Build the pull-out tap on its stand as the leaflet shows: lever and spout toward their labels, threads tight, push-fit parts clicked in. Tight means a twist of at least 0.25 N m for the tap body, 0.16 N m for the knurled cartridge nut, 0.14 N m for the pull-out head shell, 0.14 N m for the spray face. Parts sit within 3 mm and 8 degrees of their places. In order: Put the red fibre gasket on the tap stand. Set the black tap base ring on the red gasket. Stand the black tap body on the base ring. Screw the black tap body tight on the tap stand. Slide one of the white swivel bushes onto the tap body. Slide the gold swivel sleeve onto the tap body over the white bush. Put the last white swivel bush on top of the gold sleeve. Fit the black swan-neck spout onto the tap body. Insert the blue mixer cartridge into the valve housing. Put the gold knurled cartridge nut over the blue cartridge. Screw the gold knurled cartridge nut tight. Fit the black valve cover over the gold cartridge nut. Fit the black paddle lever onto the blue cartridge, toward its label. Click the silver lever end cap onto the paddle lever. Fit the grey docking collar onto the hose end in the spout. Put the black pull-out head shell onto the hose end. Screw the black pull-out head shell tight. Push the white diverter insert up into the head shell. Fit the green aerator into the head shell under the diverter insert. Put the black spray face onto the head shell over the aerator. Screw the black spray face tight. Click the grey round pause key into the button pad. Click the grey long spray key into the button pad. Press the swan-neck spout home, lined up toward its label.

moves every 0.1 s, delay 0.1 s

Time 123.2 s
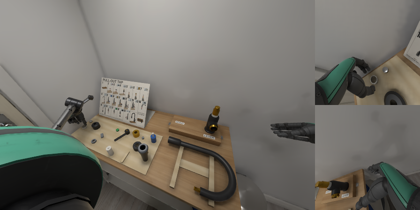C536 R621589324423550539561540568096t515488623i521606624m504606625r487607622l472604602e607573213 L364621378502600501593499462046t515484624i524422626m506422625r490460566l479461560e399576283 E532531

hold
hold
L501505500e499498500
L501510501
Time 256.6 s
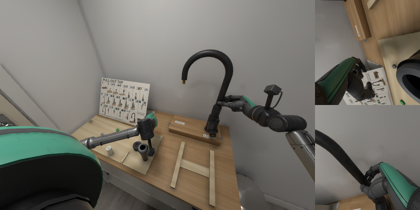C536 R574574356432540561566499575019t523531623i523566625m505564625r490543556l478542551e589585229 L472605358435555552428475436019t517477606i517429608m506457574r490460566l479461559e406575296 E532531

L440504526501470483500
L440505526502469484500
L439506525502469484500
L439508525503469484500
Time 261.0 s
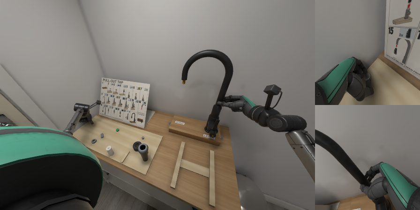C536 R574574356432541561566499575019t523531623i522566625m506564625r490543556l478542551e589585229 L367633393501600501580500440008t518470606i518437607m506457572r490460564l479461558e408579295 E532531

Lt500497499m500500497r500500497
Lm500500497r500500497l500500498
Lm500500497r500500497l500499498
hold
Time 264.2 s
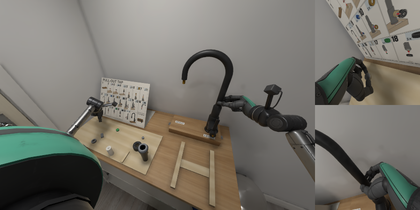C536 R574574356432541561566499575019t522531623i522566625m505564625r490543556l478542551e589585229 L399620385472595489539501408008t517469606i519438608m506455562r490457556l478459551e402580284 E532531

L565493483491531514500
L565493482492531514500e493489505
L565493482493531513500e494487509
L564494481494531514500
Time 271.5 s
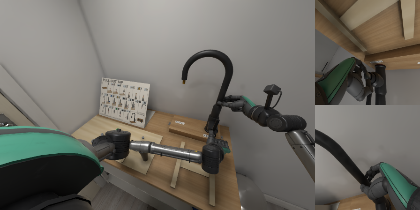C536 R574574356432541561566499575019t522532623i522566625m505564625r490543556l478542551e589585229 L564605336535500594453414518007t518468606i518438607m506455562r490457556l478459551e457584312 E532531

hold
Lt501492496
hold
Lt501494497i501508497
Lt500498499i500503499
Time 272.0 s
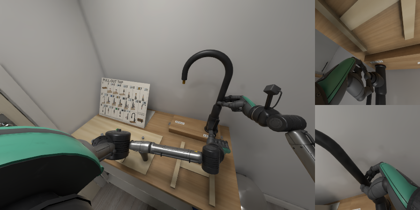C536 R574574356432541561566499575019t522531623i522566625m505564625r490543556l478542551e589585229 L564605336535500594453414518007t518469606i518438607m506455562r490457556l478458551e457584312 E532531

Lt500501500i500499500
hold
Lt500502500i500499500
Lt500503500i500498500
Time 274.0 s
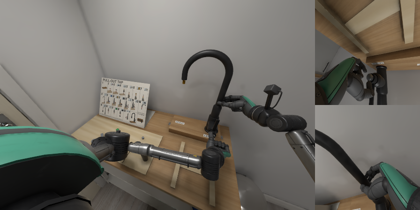C536 R574574356432541561566499575019t522531623i522566625m505564625r490543556l478542551e589585229 L562605332535500594453414518017t517475607i517431608m506457574r490460566l479461559e456585311 E532531

hold
Lt501495500i501505500
hold
Lt500496500i500505500
Li500505500
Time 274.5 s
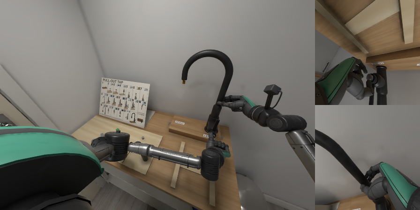C536 R574574356432541561566499575019t522531623i522566625m505564625r490543556l478542551e589585229 L562605332535500594453414518010t518471607i518435608m506457574r490460566l479461559e456585311 E532531

Lt500499500i501505500
Lt500498500i501505500
Lt500497500i500505500
Lt500496500i500504500
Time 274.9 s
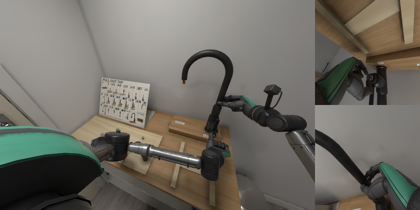C536 R574574356432541561566499575019t522531623i522566625m505564625r490543556l478542551e589585229 L562605332535500594453414518005t517469607i519441608m506457574r490460566l479461559e456585311 E532531

Lt500496500
Lt500497500
Lt500497500
Lt500500499i500502499
Lt501494496i502507496m500500498r500499498l500500499
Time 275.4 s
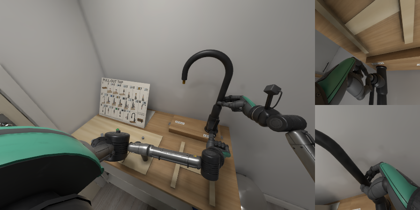C536 R574574356432541561566499575019t522531623i522566625m505564625r490543556l478542551e589585229 L562605332535500594453414518000t518464607i518444608m506457574r490460566l479461559e456585311 E532531

Lt500500499i500501499m500500501r499500500l500500501
Lt501495498i501504498m500500499r500500499l500500499
Lt500501502i499496502m500500501r500500501l500500501
Lm500500501
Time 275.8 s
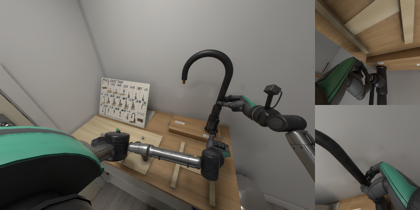C536 R574574356432541561566499575019t522531623i522566625m505564625r490543556l478542551e589585229 L562605332535500594453414518000t518461605i520448606m506457573r490460565l479461559e456585311 E532531

hold
hold
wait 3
L501500502
L502500504
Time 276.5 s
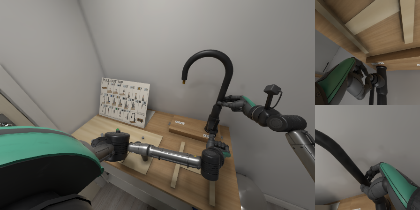C536 R574574356432541561566499575019t522531623i522566625m505564625r490543556l478542551e589585229 L562605332535500594453414518000t518462606i519444608m506457574r490460566l479461560e456585311 E532531

L502499506
L502498507
L502496508
L502495510t499500500
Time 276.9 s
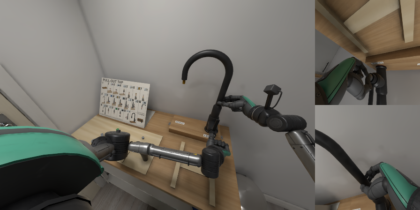C536 R574574356432541561566499575019t522532623i522566625m505564625r490543556l478542551e589586229 L563605333535501594453414518000t518462606i519444607m506457574r490460566l479461560e456585311 E532531

L502495512t499501501
L502496513
L502495514t500497499i500502500m500500498r500500499l500500499
L503495515t501492497i501507498m500500497r500500497l500500497
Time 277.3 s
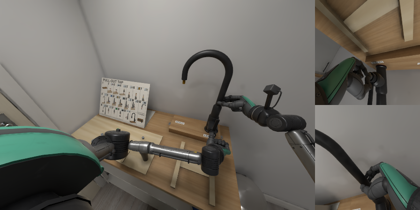C536 R574574356432541561566499575019t522532623i522566625m505565625r490543556l478542551e589585229 L563604334535502594453414519000t518461605i519444605m506457574r490460566l479461560e456584312 E532531

L503495516t502487493i502512495m500500497l501500497
Lt502486492i502513495m500500497r500500497
Lt502488494i502512496m500500497r500500497l501499498
Lm500500497l500500498
Lt501490495i501511497m500500497r500500497l500500498
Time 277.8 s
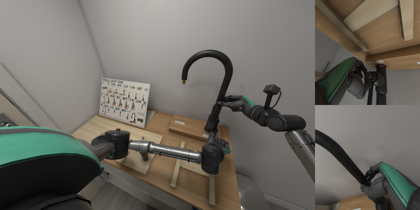C536 R574574357432541561566499575019t522532623i522566625m505565625r490543556l478542551e589585230 L563604335535502593453414519000t519457602i520446603m506456570r490460562l479460556e456584312 E532531

Li502510497m500500497l500500498
L502496515t501491495m500500497r500499497l500499498
L501497513t501492496i501509498m500500497l500499498
L501498508i501508498m500499498l500499498
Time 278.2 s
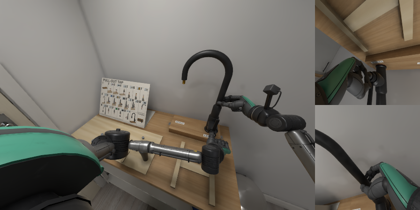C536 R574574357432541561566499575019t522532623i522566625m505565625r490543556l478542551e589585230 L563604335535502594453414519000t518457603i519446603m506456566r490460559l479460553e456584312 E532531

L500500504m500499498r499499498
L499501500t501493497l500499499
L498503497t499505503i499497504m500501508r500501507l500502506
L497503495i499496504
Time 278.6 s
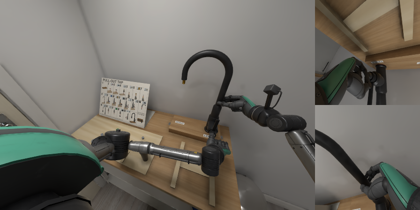C536 R574574356432541561566499575019t522531623i522566625m505564625r490543556l478542551e589586229 L562604334535500594453414518000t518458604i519447605m506456563r490458557l478459552e456584311 E532531

L498503495i499497503l500501504
L499501497r500500502l501500502
Lm500500502r500500502l501500502
Li500500499m500500502r500500502
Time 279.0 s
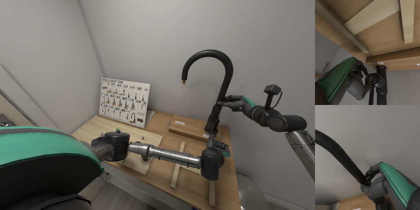C536 R574574356432541561566499575019t522531623i522566625m505564625r490543556l478542551e589586229 L562605332535500594453414518000t517462606i518443609m507457571r490460564l478461557e456585311 E532531

Lm500500502
Lt500505500i499495499m500500502
Lt500511502i499489500
Lt500512501i499489500
Lt500508501i499493500
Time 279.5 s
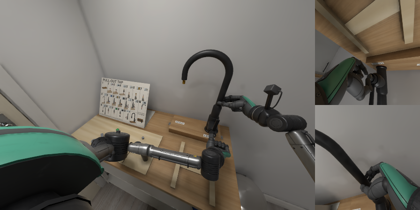C536 R574574356432541561566499575019t522531623i522566625m505564625r490543556l478542551e589585229 L562605332535500594453414518009t517470607i518436608m507457574r490460566l479461559e456585310 E532531

Lt500503499
hold
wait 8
L501500503
L502500506
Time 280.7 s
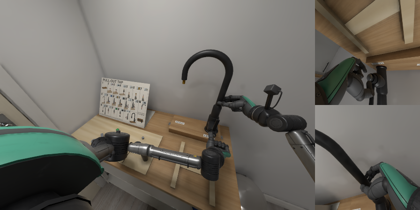C536 R574574356432541561566499575019t522531623i522566625m505564625r490543556l478542551e589585229 L562605332535500594453414518016t517475606i517431608m507457574r490460566l479461559e456585310 E532531

L503500508
L503500508
L502500506
L501500503
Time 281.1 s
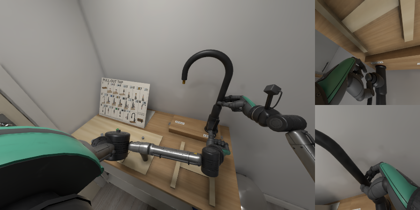C536 R574574356432541561566499575019t522531623i522566625m505564625r490543556l478542551e589586229 L563605334535500594453414518016t517475606i517431608m507457574r490460566l479461559e456584311 E532531

hold
hold
Lt500497500i500503500
Lt500495500i500505500
hold
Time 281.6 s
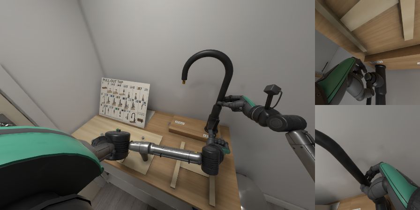C536 R574574356432541561566499575019t522531623i522566625m505564625r490543556l478542551e589586229 L563605335535500594453414518012t517472606i517434608m507457574r490460566l479461559e456584311 E532531

Li501505500
Li500503500
Lt500500499i501503499
Lt501492496i502509495m500500497r500500498l500500498
Lt502485493i503516491r500500497
Lt502484492i503516490m500500497r500500497l501500497
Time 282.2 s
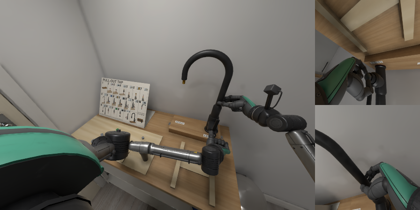C536 R574574356432541561566499575019t522531623i522566625m505564625r490543556l478542551e589586229 L563605335535500594453414518007t517469606i518437607m507457573r490460565l479461558e456584311 E532531

Lt502482492i504519490m500500497r500500497
Lt502482491m500500497r500500497l501499498
Li504519489m500500497r500500497l500500498
Lm500500497r500500497l500500498
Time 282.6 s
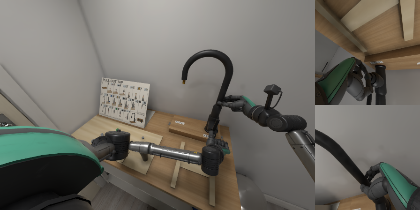C536 R574574356432541561566499575019t522531623i522566625m505564625r490543556l478542551e589586229 L563605335535500594453414518007t517469606i518437608m507457569r490460561l479460555e456584311 E532531

hold
Lm500500497r500499498l500499498
hold
hold
L500499499m500499498r499499499l500499499
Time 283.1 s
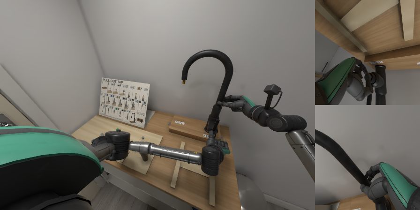C536 R574574356432541561566499575019t522531623i522566625m505564625r490543556l478542551e589585229 L563605335535500594453414517007t517469606i518437608m507457564r491459558l479460552e456584311 E532531

L499499498
hold
Lm500499499r500499499l500499499
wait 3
Lt501491496i502511495
L499499498t500500499i500501500
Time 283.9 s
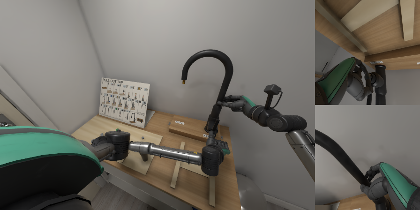C536 R574574356432541561566499575019t522531623i522566625m505564625r490543556l478542551e589585229 L563605335535500594453414517008t517469607i518437609m507455562r490458556l478458551e456584311 E532531

Lt500501500i500499500
L499500498t500502500i500498500
Lt500503500i500498499
Lt500504500i500498499
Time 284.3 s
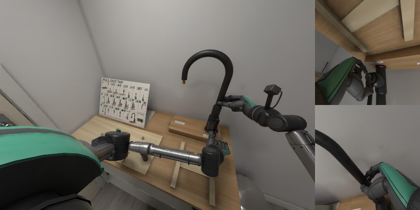C536 R574574356432541561566499575019t522531623i522566625m505564625r490543556l478542551e589585229 L563605334535500594453414517011t517471606i517435609m507455562r490458556l478458551e456584311 E532531

Lt499508500i499492499m500501504r500500503l500502503
Lt499509501i499491499m500502507r500501504l500501503
Lt499506500m500501508r500503504l500501503
Lt500503500m500500506r500501505l501502504
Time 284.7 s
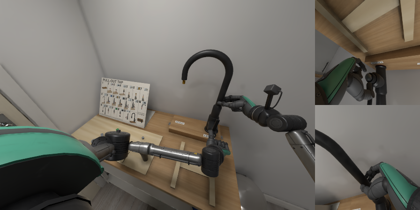C536 R574574356432541561566499575019t522531623i522566625m505564625r490543556l478542551e589585229 L563605334535500594453414518022t516479607i517427608m507457568r490459559l478459554e456584311 E532531

Lm500500505r500500504
Lr500499503l501501503
Lr500500502
Lr500500502l500500502
L495500497498498499500
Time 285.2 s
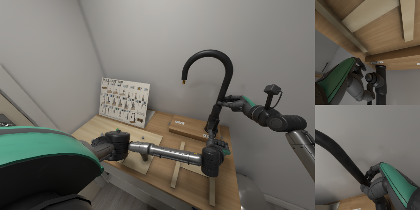C536 R574574356432541561566499575019t522531623i522566625m505564625r490543556l478542551e589585229 L563605334535500594453414518025t516481607i516425607m507457574r490459564l479461558e456584311 E532531

L487501492496494496500
L478502493493489493500
L472504500490484490500
Rt503534483i499481494m500483492 L466504508487479487500
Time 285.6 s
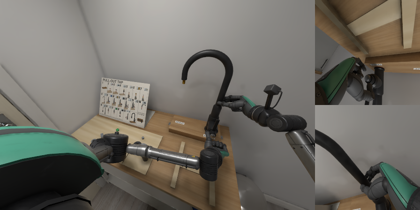C536 R574574356432541561566499575019t522531623i522566625m505564625r490543556l478542551e589586229 L557606332527504596447417518025t516481606i516425607m507457574r490459566l478461559e453586309 E532531

L462505514484474484500
L457505518483470482500
L452506520483468480500
L448507521483466480500e471502490
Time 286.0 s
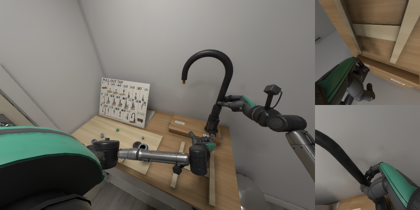C536 R574574356432541561566499575019t523531623i524566625m506564625r490543556l478542551e589585229 L538609338491526596422438509025t516481606i516425607m507457574r490459566l478461559e442590303 E532531

L445506521484465480500
L444505521485465480500
L442506520486465481500
L441506519487464481500
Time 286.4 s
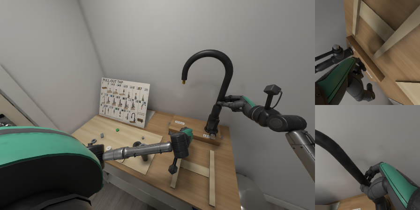C536 R574574356432541561566499575019t523531623i524566625m506564625r490543556l478542551e589586229 L514613345460554574410463478025t516481606i516425607m507457574r490459566l478461559e428590298 E532531

L440506517489464482500
L439505515491465483500
L438505514493465484500
L437505513494465485500
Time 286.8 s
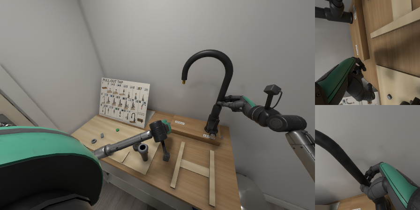C536 R574574356432541561566499575019t523531623i524566625m506564625r490543556l478542551e589586229 L491616350448574543420477444025t516481606i516425607m507457574r490459566l478461559e417588293 E532531

L436505511496465485500
R499499501500500500500 L436505509498465485500e478498465
L435505507499464486500
L435505504500464487500
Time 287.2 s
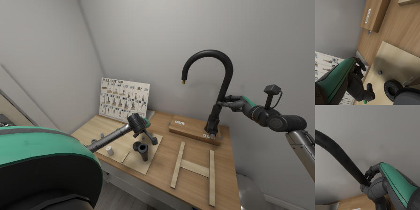C536 R574574356432541561566499575019t523531623i524566625m506564625r490543556l478542551e589586229 L465618353454588513453488412025t516481606i516425607m507457574r490459566l478461559e405585281 E532531

L434504502502464487500
L434503500504464488500
L433503499505463488500
L434502497506463489500
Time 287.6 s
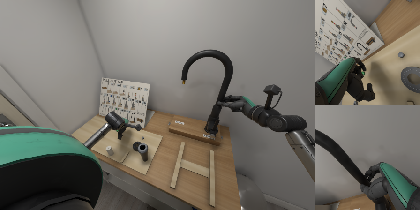C536 R574574356432541561566499575019t523531623i524566625m506564625r490543556l478542551e589586229 L438620354471596494501495400025t516481606i516425607m507457574r490459566l478461559e403588264 E532531

L436502494506463489500
L441502493507465490500
L447503492507468492500
L455505493506473494500e511507491
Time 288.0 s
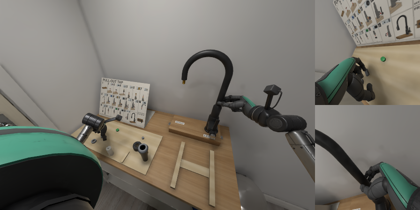C536 R574574356432541561566499575019t523531623i524566625m506564625r490543556l478542551e589586229 L413620351492599493551498414025t516481606i516425607m507457574r490459566l478461559e409593253 E532531

L462508494505477495500
L472512496504483497500
L483515497502490498500
L492513498501495500500
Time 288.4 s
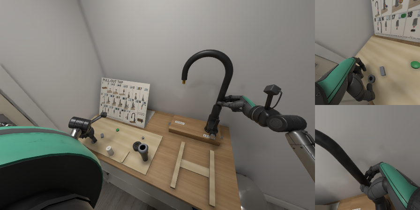C536 R574574356432541561566499575019t523531623i524566625m506564625r490543556l478542551e589586229 L397623349501600500577499436025t516481606i516425607m507457574r490459566l478461559e413595250 E532531

hold
L500502500
L500501500500500500500
Rt504535483i497481493
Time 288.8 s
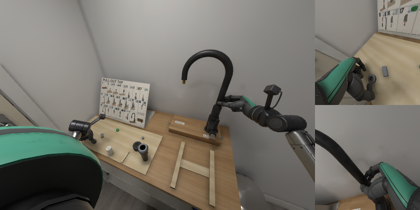C536 R574574356432541561566499575019t523531623i524566625m506564625r490543556l478542551e589586229 L395626349501600501579500439025t516481606i516425607m507457574r490459566l478461559e414596249 E532531

L501502500
L502507501
L502511501
L501513501
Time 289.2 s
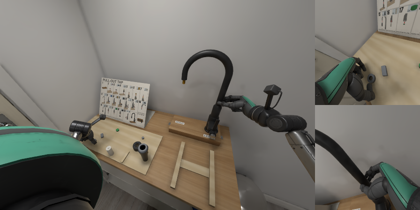C536 R574574356432541561566499575019t523531623i523566625m506564625r490543556l478542551e589586229 L395628349501600501580499439025t516481606i516425607m507457574r490459566l478461559e415596249 E532531

L501513500
L500512500
L500508500
hold
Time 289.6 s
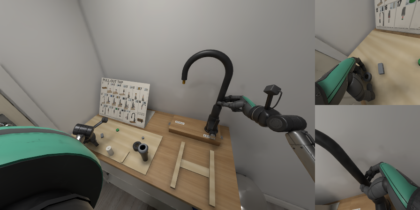C536 R574574356432541561566499575019t523531623i523566625m506564625r490543556l478542551e589586229 L396633349501600501580500439025t516481606i516425607m507457574r490459566l478461559e416597248 E532531

Li500500501
L500503500499500499500
hold
hold
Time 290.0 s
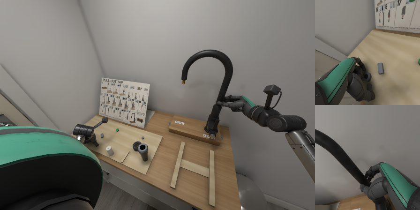C536 R574574356432541561566499575019t523531623i523566625m506564625r490543556l478542551e589586229 L396633349501600501580499439025t516481606i516425607m507457574r490459566l478461559e416597248 E532531

Lt500496500i500505501
hold
hold
Li501505500
hold
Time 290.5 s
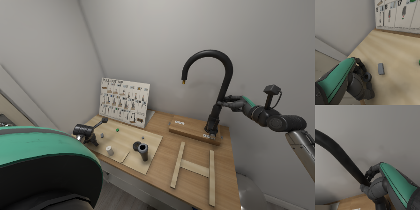C536 R574574356432541561566499575019t523531623i523566625m506564625r490543556l478542551e589586229 L395633349501600501580500439020t516477606i517428607m507457574r490459566l478461559e416597248 E532531

L501503499t501497500i501505500
Li500505500
Lt501497500
Lt501497500i501504501
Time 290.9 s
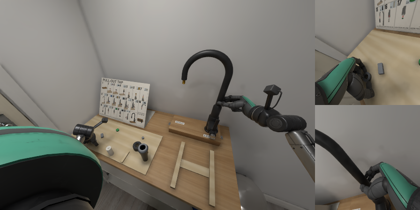C536 R574574356432541561566499575019t523531623i523566625m506564625r490543556l478542551e589586229 L396633349502600501580499439015t517475606i517433607m507457574r490459566l478461559e416597248 E532531

Lt500501500i500500501
Lt500499499i500502499m500500499r500500499
Lt500497499i500504499m500500497r500500497l501500497
hold
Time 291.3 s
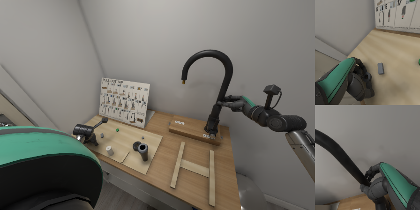C536 R574574356432541561566499575019t523531623i523566625m506564625r490543556l478542551e589586229 L396633349502600501580499439014t517474606i517434607m507457573r490459565l479461558e416597248 E532531

Lt500496499m500500497r500500497
Li501505499m500500497r500500497l501499497
Lm500500497
Lm500500497r500500497l500500498
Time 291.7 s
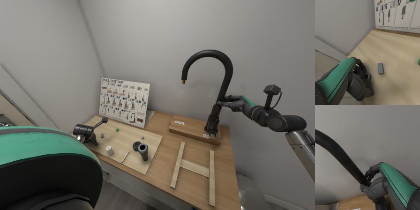C536 R574574356432541561566499575019t523531623i523566625m506564625r490543556l478542551e589586229 L396633349502600501580499439013t517473606i517434607m507457569r490459561l479461555e416597248 E532531

Lm500500497l500500498
Lm500500497r500499497
hold
L500501500m500499498l500499499
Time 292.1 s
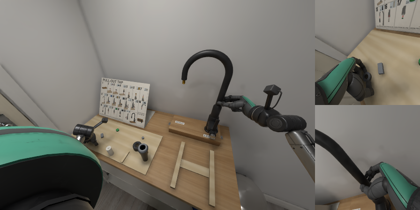C536 R574574356432541561566499575019t523531623i523566625m506564625r490543556l478542551e589586229 L396633349502600501580499439013t517473606i518434607m507457565r490459558l479460553e416597248 E532531

L500499500m500499498r499499498
L500496500
L500492500m500499499r500499499l500499499
L500489500
